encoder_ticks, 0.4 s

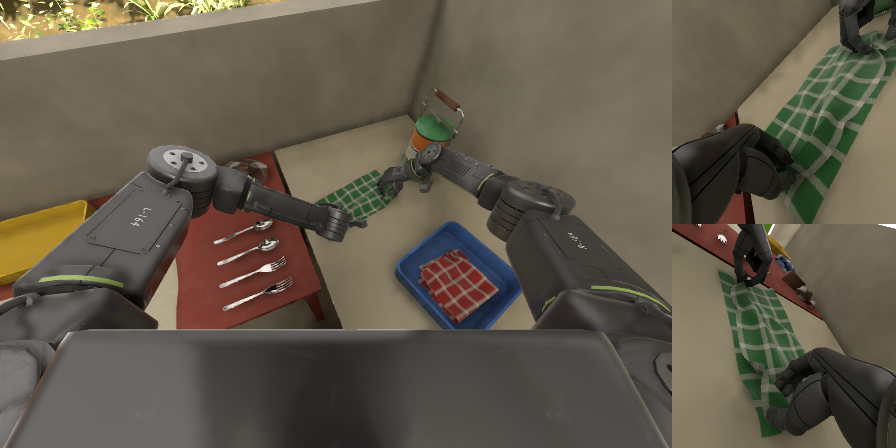R joints 63 28 -87 43 121 -51 -79, 606 -180 813, 0 1 -100, 30 95 1, 20, tips 13 21 104, 20 53 105, 5 54 105, -8 34 54, -17 33 49. L joints 75 13 -120 97 33 -77 123, 472 20 817, 0 0 -100, -96 -27 0, 0, tips 14 -36 102, 20 -48 105, 5 -48 104, -9 -35 47, -18 -35 42. Torso joints 782. Base. Head 0 60. Camera 121 0 1435, 50 0 -87, 0 -100 0
2762,2361,1062,2533,3426,1472,1154,20,13,21,104,20,53,105,5,54,105,-8,34,54,-17,33,49,2903,2193,680,3148,2425,1172,3447,0,14,-36,102,20,-48,105,5,-48,104,-9,-35,47,-18,-35,42,782,0,0,2048,2048,2730

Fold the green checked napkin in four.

2759,2357,1063,2524,3427,1471,1147,20,13,19,104,20,52,105,5,54,105,-8,34,53,-17,33,49,2928,2198,679,3171,2444,1166,3449,0,15,-43,100,18,-42,103,5,-44,102,-9,-35,47,-18,-34,43,782,0,0,2048,2049,2730
